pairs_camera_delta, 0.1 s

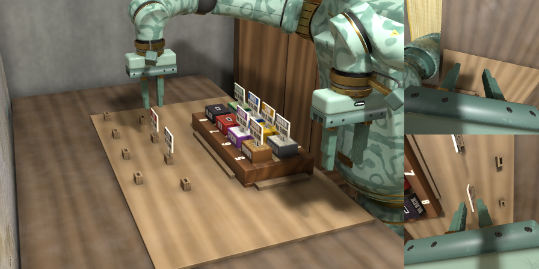R -118 -77 1181, 1 91 42, -94 15 -31, 22. L 232 40 813, 1 91 42, -94 15 -31, 45. Base. Camera 541, -1 -91 -42

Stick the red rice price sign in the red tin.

R: position x=+0 y=+14 z=+6 | base forward=+0 left=+0 turn_left=+0.0
